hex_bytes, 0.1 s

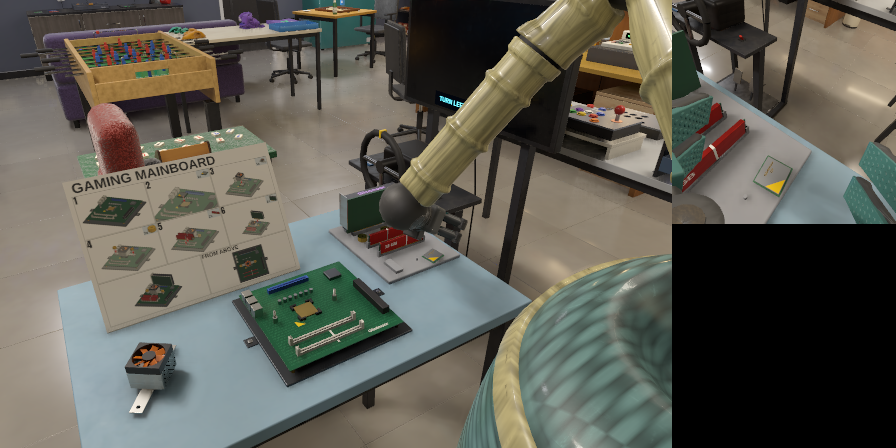R 213 532 947, 42 54 73, 82 11 -56, 112. Base. Camera 651, -1 49 87, 100 1 0

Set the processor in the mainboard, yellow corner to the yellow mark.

78779D7F87E878380D002800800800
